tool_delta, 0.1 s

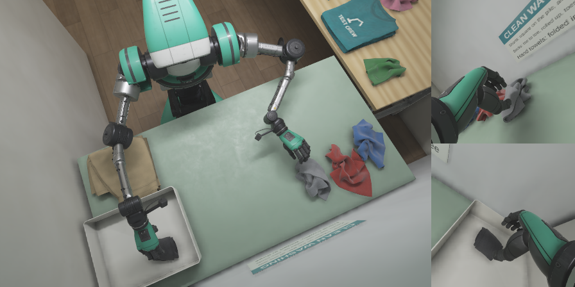R -242 1043 -77, 5 99 -15, 33 -16 -93, 70, tips 15 4 125, 21 89 126, 4 89 125, -13 90 122, -27 88 110. L 343 1123 262, 45 71 -55, -46 71 54, 31, tips 15 -25 124, 21 -70 125, 4 -71 125, -12 -72 122, -28 -73 109. Base. Camera 1206, -2 96 29, 100 2 0

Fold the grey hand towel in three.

R500500501500500500501t500499500i500501500m500500500r500500500l499504499 L496502516500500500502t500502500i500500500m500500500r500500500l500500500 B500500500
